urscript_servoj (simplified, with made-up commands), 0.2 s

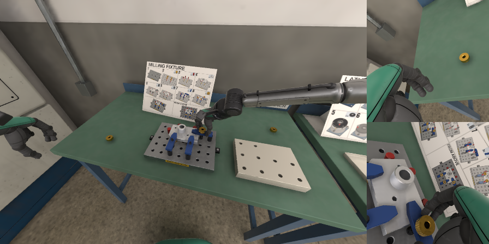R joints 119 44 -125 110 70 -41 53, 518 -104 86, -2 -1 -100, 90 43 -2, 39, tips 15 20 124, 23 74 126, 6 74 125, -10 41 65, -22 39 59. L joints 135 115 -114 132 68 -76 30, 378 420 171, 0 0 -100, -98 -18 0, 50, tips 15 -15 125, 23 -79 126, 6 -79 125, -10 -40 66, -21 -39 60. Torso joints 271. Base. Head -2 35. Camera 130 -3 474, 75 -2 -66, -3 -100 0
right: servoj([2.0738, 0.7669, -2.1873, 1.9270, 1.2134, -0.7086, 0.9186])
right: rq_move(152)
right: set_thumb([0.015, 0.020, 0.124])
right: set_index([0.023, 0.074, 0.126])
right: set_middle([0.006, 0.074, 0.125])
right: set_ring([-0.010, 0.041, 0.065])
right: set_little([-0.022, 0.039, 0.059])
left: servoj([2.3491, 2.0024, -1.9965, 2.3066, 1.1905, -1.3331, 0.5167])
left: rq_move(123)
left: set_thumb([0.015, -0.015, 0.125])
left: set_index([0.023, -0.079, 0.126])
left: set_middle([0.006, -0.079, 0.125])
left: set_ring([-0.010, -0.040, 0.066])
left: set_little([-0.021, -0.039, 0.060])
set_torso([0.271])
set_base([0.000, 0.000, 0.0000])
set_head([-0.0282, 0.6187])

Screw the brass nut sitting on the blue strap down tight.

right: servoj([2.0504, 0.8062, -2.1693, 1.8480, 1.5612, -0.5854, 0.3092])
right: rq_move(153)
right: set_index([0.023, 0.074, 0.125])
right: set_middle([0.006, 0.073, 0.125])
right: set_ring([-0.010, 0.040, 0.066])
right: set_little([-0.021, 0.039, 0.060])
left: servoj([2.3524, 2.0015, -1.9900, 2.3083, 1.1944, -1.3396, 0.5169])
left: set_thumb([0.015, -0.014, 0.125])
left: set_middle([0.006, -0.080, 0.126])
set_torso([0.269])
